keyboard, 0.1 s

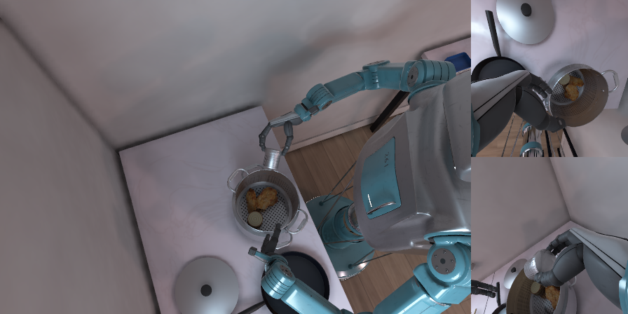R 124 1056 440, -22 42 -88, -93 19 32, 52, tips 16 14 124, 21 80 125, 4 81 126. L 118 1115 177, 26 37 89, 26 -92 30, 62, tips 15 -8 124, 21 -86 125, 4 -86 125. Base. Camera 1380, 0 93 36, 100 0 0

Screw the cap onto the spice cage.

R> r2 s19 k6 q2 l1 x15 L> d4 r11 w6 i1 q2 l6
